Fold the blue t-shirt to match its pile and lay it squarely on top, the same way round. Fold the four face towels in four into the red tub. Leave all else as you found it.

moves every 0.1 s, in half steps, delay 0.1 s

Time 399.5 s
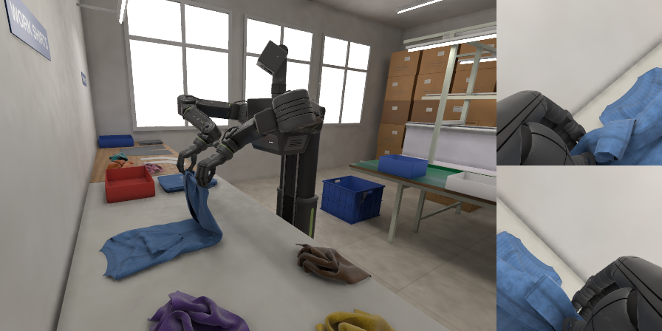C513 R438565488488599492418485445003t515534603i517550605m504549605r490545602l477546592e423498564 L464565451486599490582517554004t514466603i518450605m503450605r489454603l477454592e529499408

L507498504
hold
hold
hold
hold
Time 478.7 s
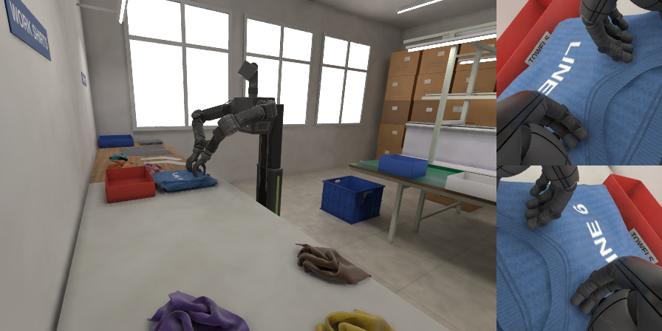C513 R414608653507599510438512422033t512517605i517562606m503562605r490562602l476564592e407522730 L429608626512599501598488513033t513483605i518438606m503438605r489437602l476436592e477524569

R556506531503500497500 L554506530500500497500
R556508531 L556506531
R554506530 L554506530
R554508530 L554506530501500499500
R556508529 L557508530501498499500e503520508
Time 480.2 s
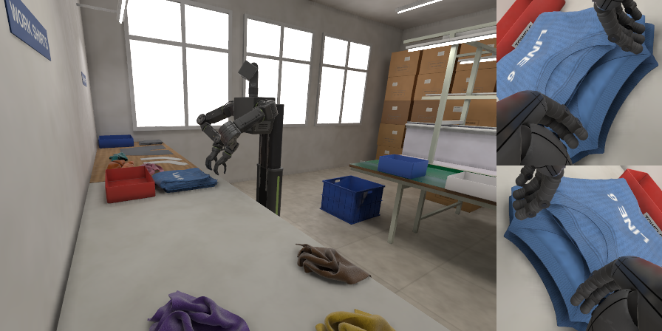C513 R441606671508599509433512427033t512517605i517562606m503562605r490562602l476564592e414528743 L459606640512599503597487520033t513483605i518438606m503438605r489437602l476436592e474527574

R493460513497506503500 L510460484499494504500e464424515
hold
L504492496
hold
hold
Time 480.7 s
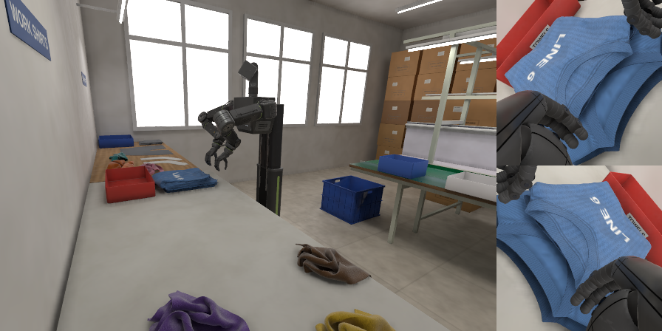C513 R439600674507599507430510429033t512517605i517562606m503562605r490562602l476564592e415526747 L460600638510599503597490523033t513483605i518438606m503438605r489437602l476436592e470518576

hold
R501494501 L503494500
R503482500e497480497 L503482500e500482500
R503462500e496462496 L503462500e500462500
R503446500e497448497 L501446499e499446499
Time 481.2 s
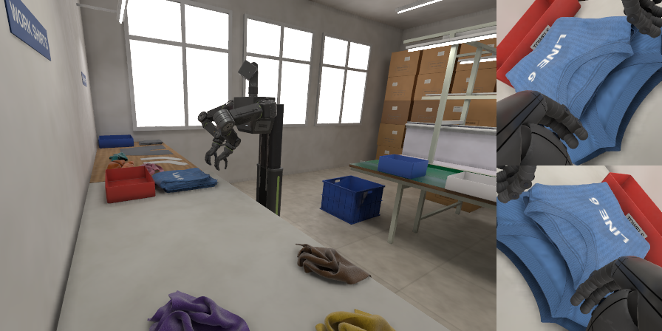C513 R439598674507599507430511429033t512517605i517562606m503562605r490562602l476564592e415523747 L460598638510599503597490523033t513483605i518438606m503438605r489437602l476436592e469516576

R503438500e499444501 L503438500e500442497
R503440500e500446503 L503440500e500444497
R503446500e500448500 L503446500e501448499
R503458500e498452496 L503460500e501454501
L501476499
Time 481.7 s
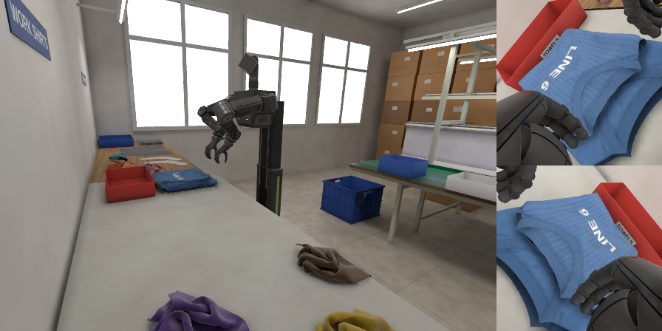C513 R439586674507599507430510429033t512517605i517562606m503562605r490562602l476564592e415512747 L460586638510599503597490523033t513483605i518438606m503438605r489437602l476436592e469505576

hold
hold
hold
L492490470500504500500
L483482440500508500500m500499500
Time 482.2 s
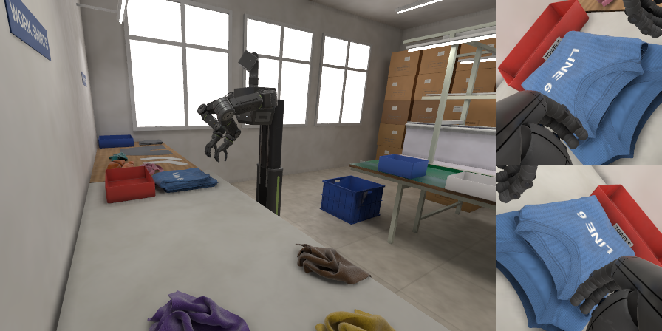C513 R439585674507599507430511429033t512517605i517562606m503562605r490562602l476564592e415510746 L459585637510599503597489523033t513483605i518438606m503438605r489437602l476436592e470502576

L474476414500512500500e544430431
L468478406500514500500e556436427
L464480405500514500500e573454421
L460484406500514500500t500501500l500499500e587480420
L457488406500512500500e592490425
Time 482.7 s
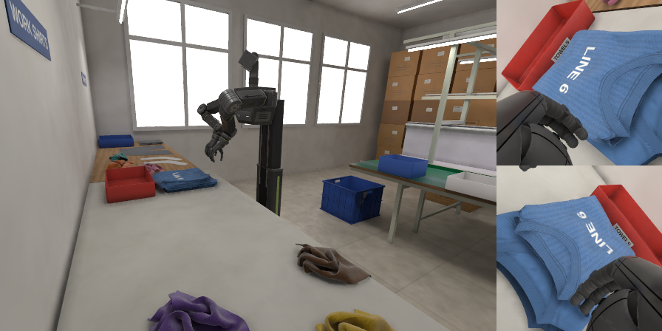C513 R439585674507599507430511429033t512517605i517562606m503562605r490562602l476564592e415510746 L452581619511599502598489514033t513483605i518438606m503438605r489437602l476436592e482492560

L456492408500512500500e588500437
L453494408499512501500e580502449
L451496406499514501500e574506457
L449500406500514503500e563512469
L444504408500512503500e550514476
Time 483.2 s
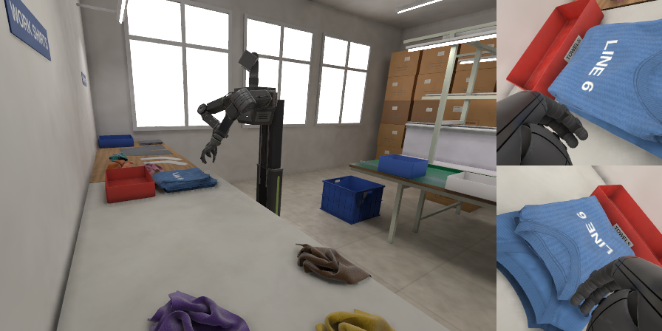C513 R439585674507599507430510429033t512517605i517562606m503562605r490562602l476564592e415510746 L442580600511599501599489504034t512484605i518438606m503438605r489437602l476435592e498492550

L440508406500512503500e534512485
L437514407500512503500e510504496
L433518408500512503500e490502504
L430522408500512503500e483512509
L427528408499512501500e475520515
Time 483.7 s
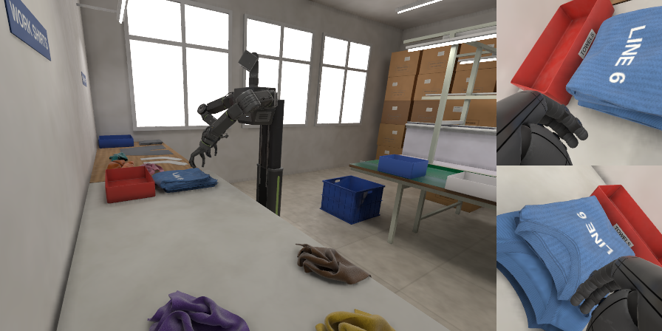C513 R439585674507599508430510429033t512517605i517562606m503562605r490562602l476564592e415510746 L427584579510599500599490495034t512484605i518438606m503438605r489437602l476435592e500494549

L429530412499512501500e468528519
L448520436499508504500
hold
L491502489
hold
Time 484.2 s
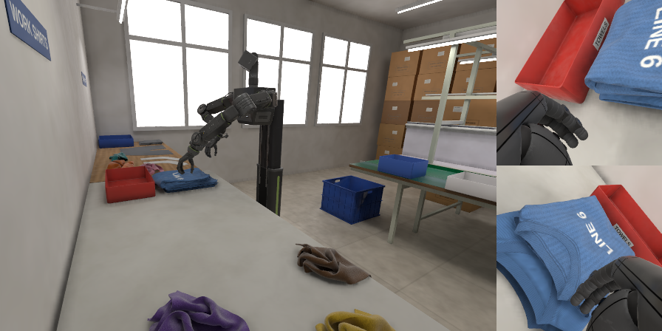C513 R439585673507599508430511429033t512517605i517562606m503562605r490562602l476564592e415510746 L419588569509600500599491491034t512484605i518438606m503438605r489437602l476435592e496497551

hold
hold
hold
R497500494 L516500529500498497500
R491500492 L530500559500494497500
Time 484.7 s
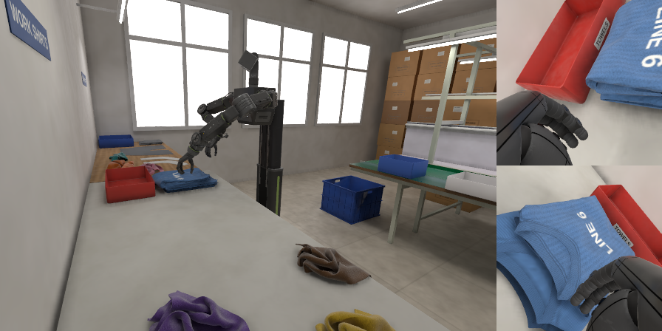C513 R439585673507599508430511429033t512517605i517562606m503562605r490562602l476564592e415510746 L419588570509600499599491491034t512484605i518438606m503438605r489437602l476435592e496498551

R487502488501498499500 L540500583500492497500
R487502488 L540500588499490499500t500499500
R486504486501498499500 L540500588500488497500
R484506485501498499500 L536502587500488497500
R481508485 L534502586500490497500
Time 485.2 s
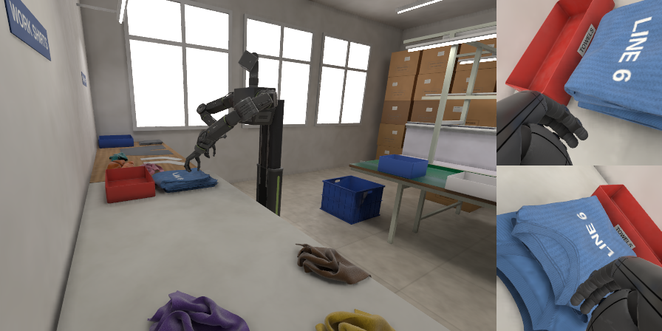C513 R436586670508599509431512428033t512517605i517562606m503562605r490562602l476564592e413510744 L427588589512599500599488499033t513483605i518438606m503438605r489437602l476435592e499503551

R481510485501498499500 L534504586500490497500m500501500l501501500e488526513
R481512485 L534504583500490497500e485526516
R481512485501498499500 L533506581501490499500e479524519
R480514483 L531508580501490499500e479530522
R480516483501498499500 L530510579500490497500
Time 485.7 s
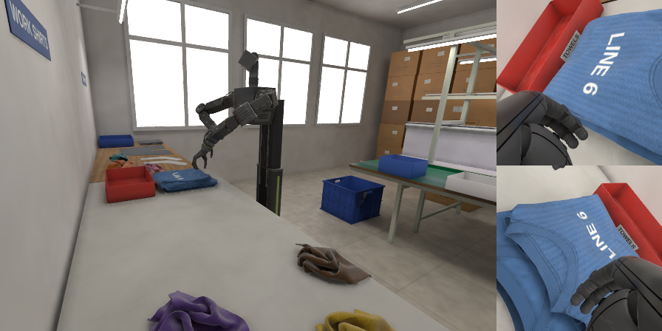C513 R432589668509599510432514428033t512517605i517562606m503562605r490562602l476564592e412510741 L433589604513599501599487505033t513483605i518438606m503438605r489437602l477436592e496509554

R477520481503496500500 L530516581501490496500
R473528479 L530522584501490496500
R470536479501496499500 L529534586501490496500
R471546478503496497500 L527546584501490496500
R474554481503496497500 L523556572500490497500e473556551
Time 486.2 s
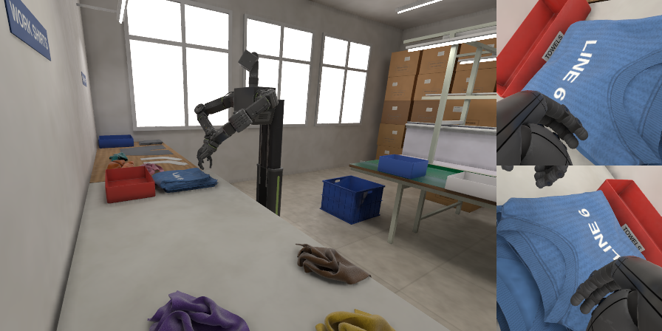C513 R426595664510599512434516426033t512517605i517562606m503562605r490562602l476564592e410511737 L439595621516599502598484512033t513483605i518438606m503438605r489437602l477436592e491519562

R481558485503496497500e494520463 L517560555500490497500
R489562492 L511564532
R496562496 L507562515
R501546499 L504546504
L504526498500500500500
